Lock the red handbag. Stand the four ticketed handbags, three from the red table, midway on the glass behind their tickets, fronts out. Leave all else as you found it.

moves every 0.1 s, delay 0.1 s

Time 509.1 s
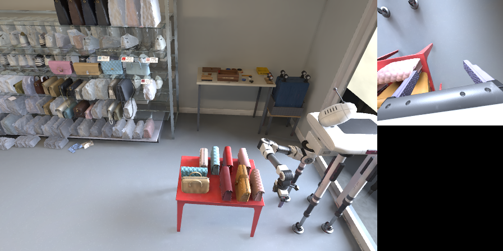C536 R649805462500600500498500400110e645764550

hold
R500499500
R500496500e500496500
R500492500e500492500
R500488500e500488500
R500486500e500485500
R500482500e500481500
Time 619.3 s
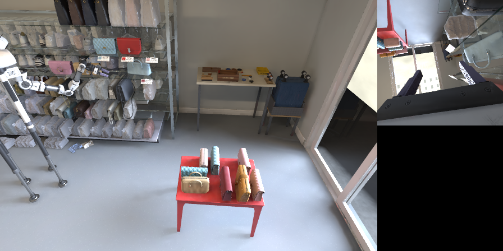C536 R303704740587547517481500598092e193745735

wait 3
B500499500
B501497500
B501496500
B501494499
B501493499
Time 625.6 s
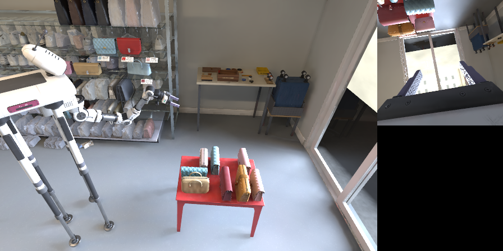C536 R485704598588547508491500600092e375744604

B510449496
B511450497
B511451497
B511451497
B510451496
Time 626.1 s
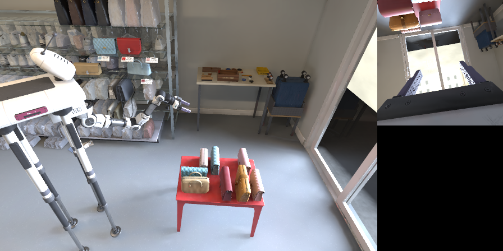C536 R506704579588547507492500600092e396744587

B510451496
B510452496
B510453497
B510453497
B510454497
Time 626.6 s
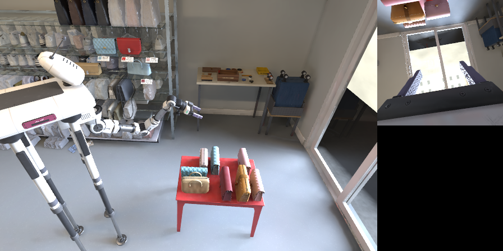C536 R527704561588547506494500600092e416744570

B510454496
B510455496
B510456497
B509457497
B509458497
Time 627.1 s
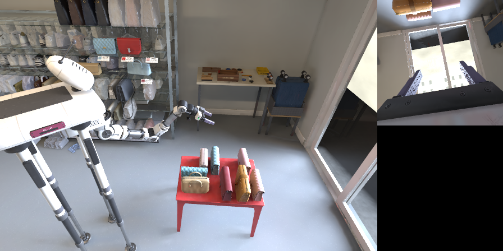C536 R545704544588547504495500600092e435744554

B509458497
B509459497
B508460497
B508461497
B508462497
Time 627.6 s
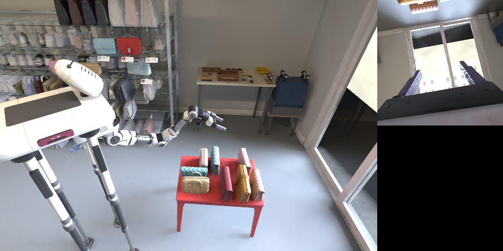C536 R562704528588547504496500600092e452744539

B508463497
B508464498
B508465498
B507467498
B507468497
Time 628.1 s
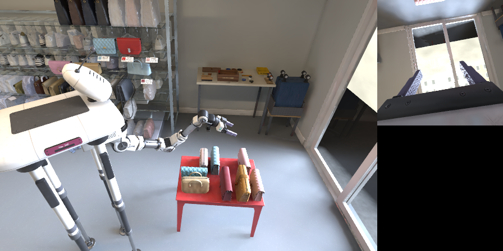C536 R577704514588547503497500600092e467744526

B507469497
B507469498
B506471498
B506472498
B505474498
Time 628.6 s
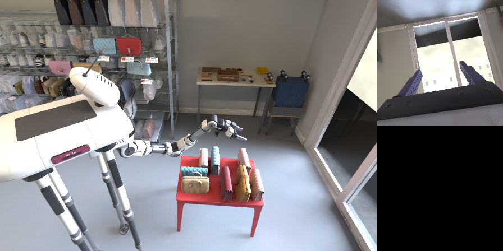C536 R589704502588547502498500600092e479744515

B505475498
B505476498
B505477498
B505478499
B505480499
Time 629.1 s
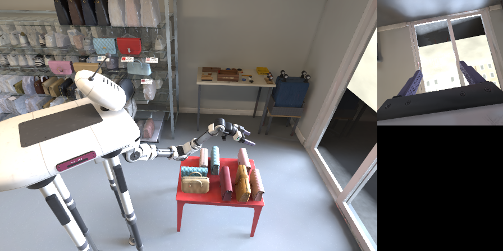C536 R598704492588547501498500600092e489744506

B504482499
B503483499
B503484499
B503485499
B503487499
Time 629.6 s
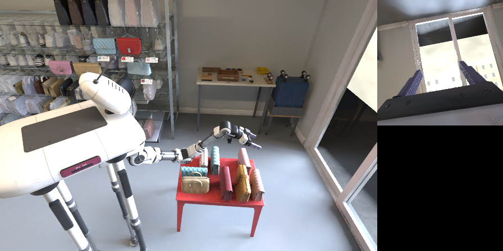C536 R605704485588547501499500600092e495744500

B503489499
B503490499
B502491499
B501492499
B501494500
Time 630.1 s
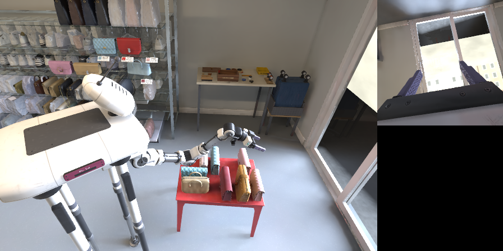C536 R609704481588547501499500600092e499744496

hold
B501498500
hold
hold
hold
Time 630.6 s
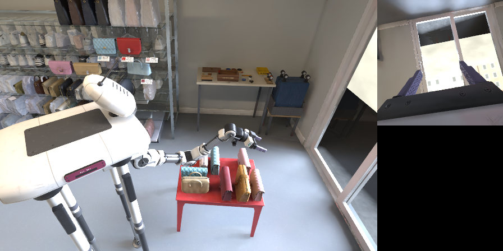C536 R610704480588547501499500600092e500744495

hold
hold
B501498500
B504494500
B508489499
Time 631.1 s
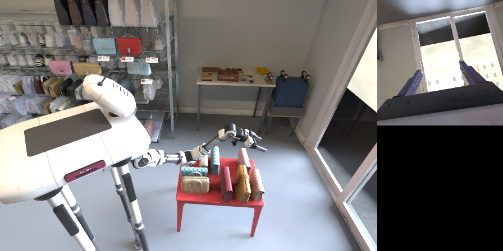C536 R611703480589547501499500600092e501744495

B513484499
B516479499
B520475499
B523470498
B526466498
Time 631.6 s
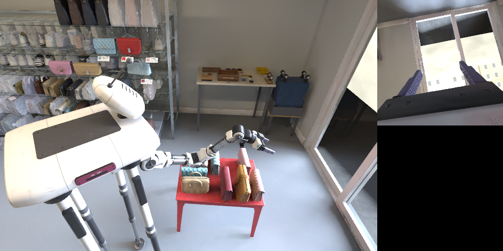C536 R624704475589547500499500600092e515744490

B528463498
B530460498
B532458498
B534456498
B535454498
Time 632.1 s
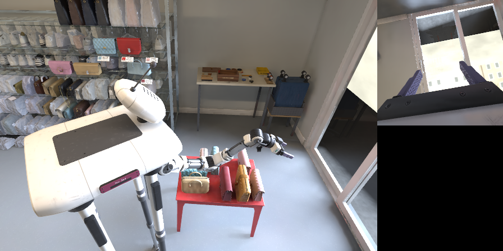C536 R649704466588547500500500600092e540744482

B535453497
B535453497
B535454497
B535454498
B534456498
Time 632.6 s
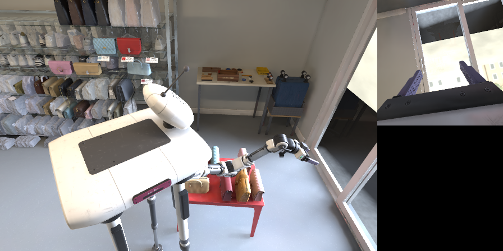C536 R678704455588547499501500600092e568744471

B533458498
B530460498
B528463498
B525467498
B523471498
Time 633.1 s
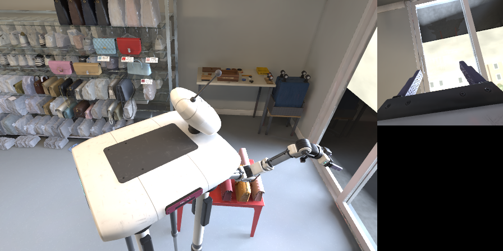C536 R702704445588547498502500600092e592744463

B519475499
B516479499
B512484499
B508489499
B504495500
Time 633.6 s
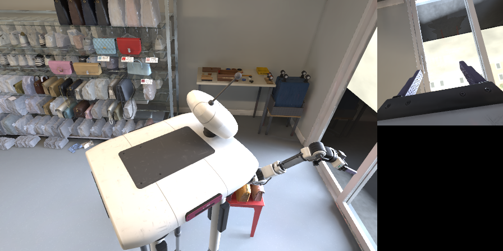C536 R714704440588547498502500600092e604744458

hold
hold
hold
hold
R500502501500499500510
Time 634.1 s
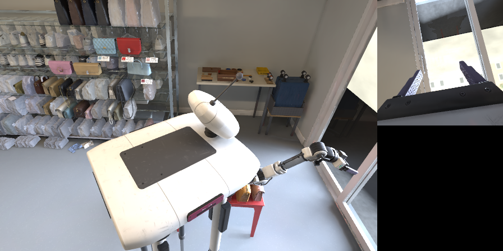C536 R714704440588547498502500600092e605744458

R498511504500496500500
R496524508500493499500
R493540514501488499500
R490550518501484499500
R487555520501482499500
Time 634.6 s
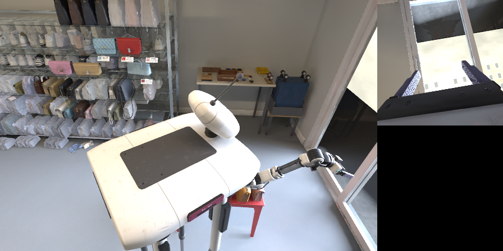C536 R711718445588546512487500599102e598755455

R485555520501482499500
R482555520502483500500
R480555519502483500500
R478555518501483500500
R477554517501482499500
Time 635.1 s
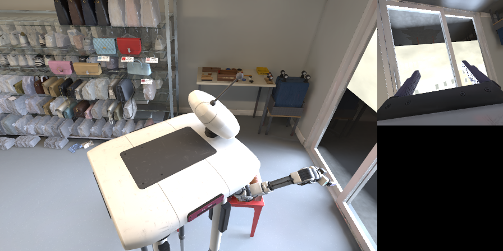C536 R702745455581544538458498591102e583773446

R475554517501482499500e469523481
R473553516502483500500
R472553516502483500500
R471552515502483499500
R469551514503483499500
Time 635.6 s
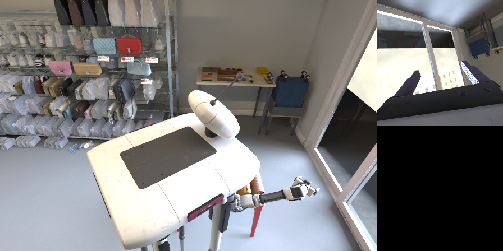C536 R689772463567542562433497574102e567783436

R467550513503483499500
R465549512504482499500
R463548512505482498500
R462546511506482498500
R460545510506482498500
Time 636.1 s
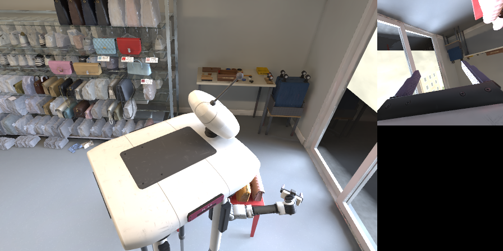C536 R671796470546535582414495551102e555788426

R459543509507482498500
R458542507508482498500
R457538505509482498500
R458534503510483498500
R459528502511484499500
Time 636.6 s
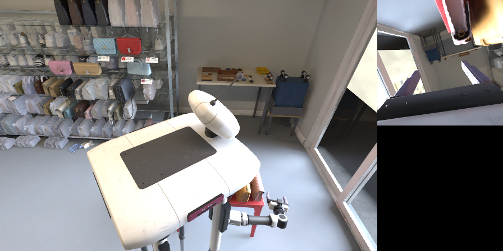C536 R650817473520521596403494521102e550789422

R463524500511485499500
R471517499509488500500
R480511499507492500500
R490505500
hold
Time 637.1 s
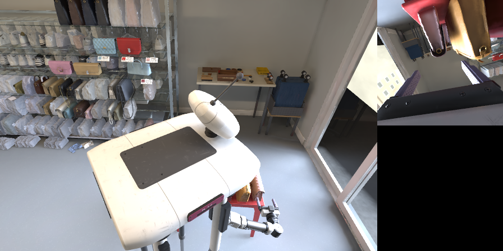C536 R637825473503506600400493503102e552789423

hold
hold
R501504511
R502508522500499500500
R503511531
R505513534
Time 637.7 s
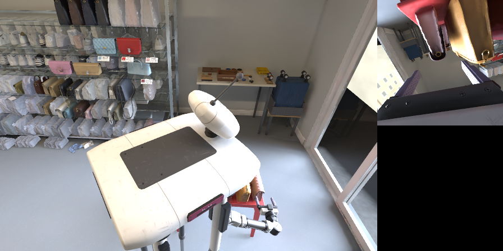C536 R638827481502507600400493502102e554788425

R505513537499500500500
R504513537
R503511533
R502509530
R501507527
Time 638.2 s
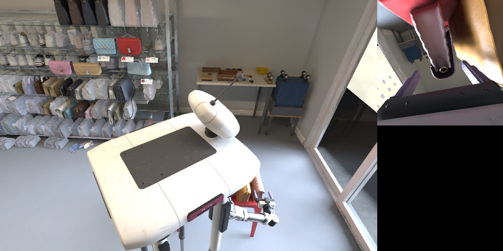C536 R640833498502507600400493502102e560786431

R501506527
R501506526
R501505526
R501504521
R501502516
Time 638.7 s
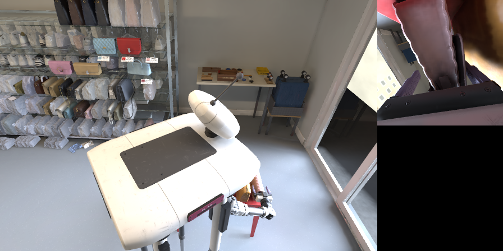C536 R641836511502507600400493502102e565784437

R500501512
R500500510
hold
R500501503
hold
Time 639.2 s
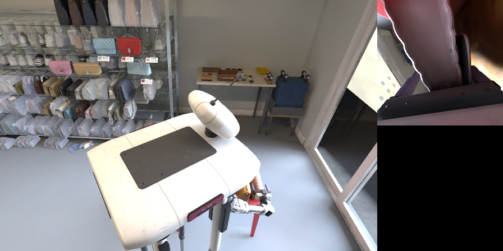C536 R641836515502507600400493502102e566783438

R500500501500500500460
R500500500500500500460
R500500500500500500460
R500500500500500500460
R500500500500500500460
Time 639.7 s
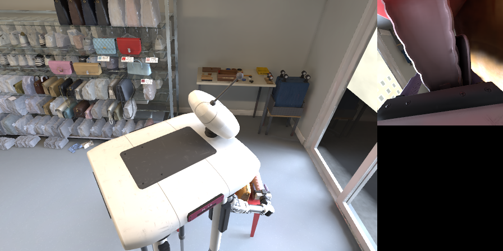C536 R641836515502507600400493502070e566783439

R500500500500500500460
R500500500500500500460
R500500500500500500490
R500500500500500500490
R500500500500500500490
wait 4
R501493499500501500500
R501486497500503500500
R501478496501504500500
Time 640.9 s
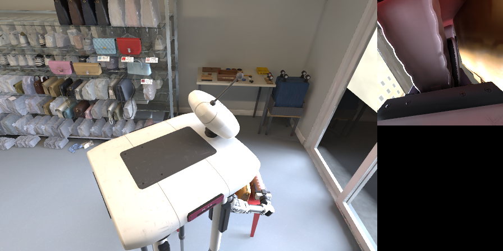C536 R641835515503508600400493503057e563784437

R500475496502504500500
R501477497502504500500
R501483498
R501490499501501500500
R501495499
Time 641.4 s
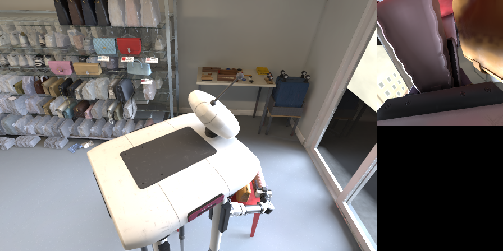C536 R641826513509507599401493509057e555787433

hold
hold
R500499500502500500500
hold
hold
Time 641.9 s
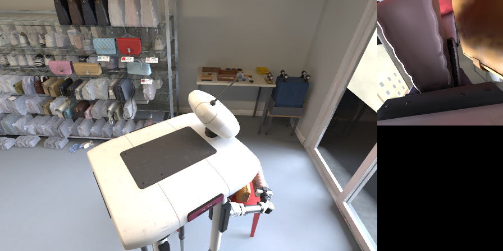C536 R641825513509506599401492509057e556787433

hold
R500487496
R500474491
R499459486
R499451482
R499445480
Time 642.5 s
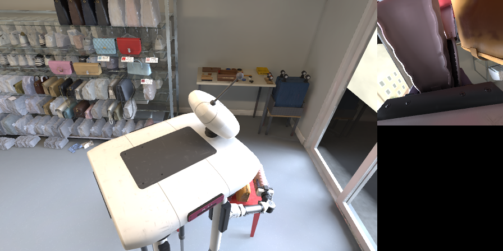C536 R641814509509507599401493510057e550789427

R500444480
R499443481502501499500
R498442483
R493442490501503500500
R488443499501505500500
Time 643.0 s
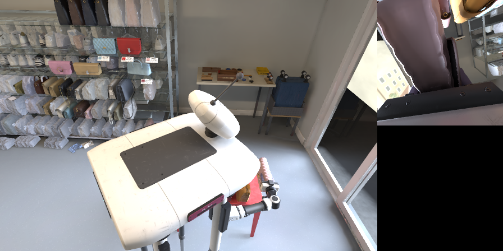C536 R640786499510507599401493511057e546790422

R484444507501507500500
R483444511502508499500
R486443513502509499500
R491442513501509500500
R497441514501509500500
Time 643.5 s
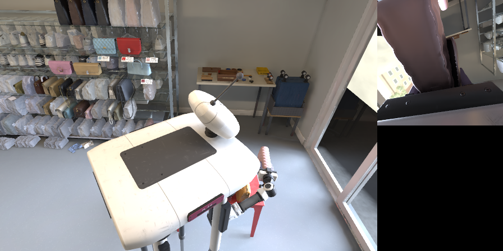C536 R633758503524506597403493525057e542790419

R503442515501509500500
R507444516501509499500
R509448514501509499500e523494537
R508458511501507499500e519493534
R506470508501505500500e513493526
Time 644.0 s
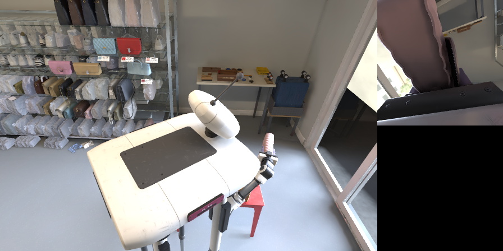C536 R636731511539506592408493539057e552788434

R504484504e508495512
R501494502
hold
hold
hold
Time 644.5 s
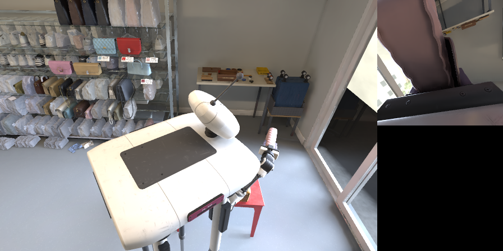C536 R637725512542506591410493542057e554787437

hold
B501500500
B503497501
B507493502
B511489502
B516485503
B520482504
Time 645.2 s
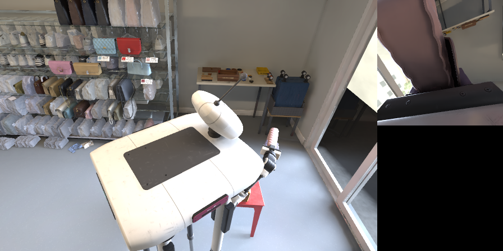C536 R642725512541506591409493542057e559787437

B523478505
B527475505
B530471505
B534469506
B536466507
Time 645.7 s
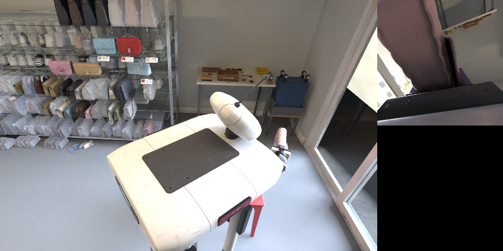C536 R658725512540506592409493540057e577787435

B539463508
B542461508
B545459509
B546457509
B548455510
